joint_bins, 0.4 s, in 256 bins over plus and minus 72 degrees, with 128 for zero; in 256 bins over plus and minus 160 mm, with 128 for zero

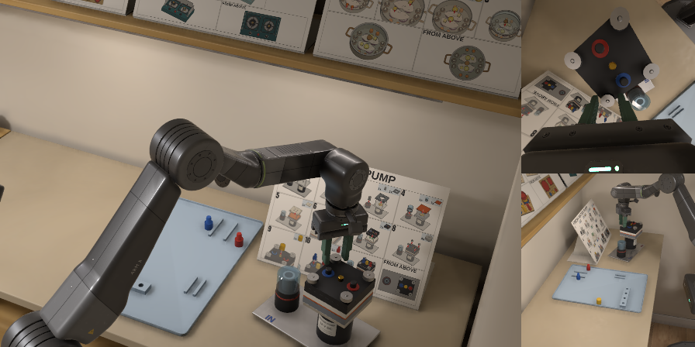R joints 39 51 52 0 77 110, 523 -454 186, 0 0 -100, -52 85 0, 35. Torso joints 533. Base. Camera -710 -540 1219, 81 17 -56, 23 -97 4

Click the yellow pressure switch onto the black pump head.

126 124 129 128 131 129 82 128 128 128 128
